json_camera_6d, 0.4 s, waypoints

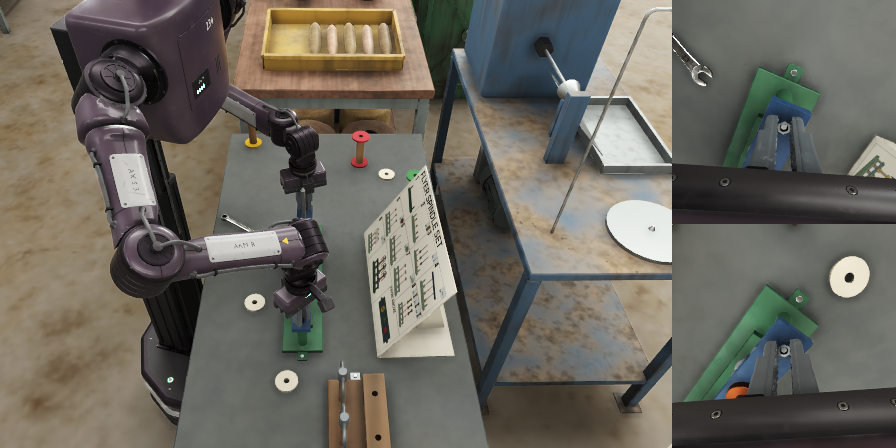R -77 208 1212, -3 69 72, -72 49 -50, 11. L -85 -51 1464, -1 70 71, 94 -23 25, 11. Base. Camera 1124, 2 -70 -72
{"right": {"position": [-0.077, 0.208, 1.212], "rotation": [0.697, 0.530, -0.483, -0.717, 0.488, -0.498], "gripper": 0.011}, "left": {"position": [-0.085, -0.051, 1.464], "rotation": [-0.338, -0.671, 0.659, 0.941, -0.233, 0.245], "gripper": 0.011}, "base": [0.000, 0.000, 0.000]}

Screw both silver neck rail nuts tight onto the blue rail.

{"right": {"position": [-0.075, 0.209, 1.212], "rotation": [-0.104, 0.715, -0.691, -0.994, -0.090, 0.056], "gripper": 0.000}, "left": {"position": [-0.085, -0.050, 1.464], "rotation": [0.465, -0.621, 0.631, 0.885, 0.343, -0.314], "gripper": 0.000}, "base": [0.000, 0.000, 0.000]}
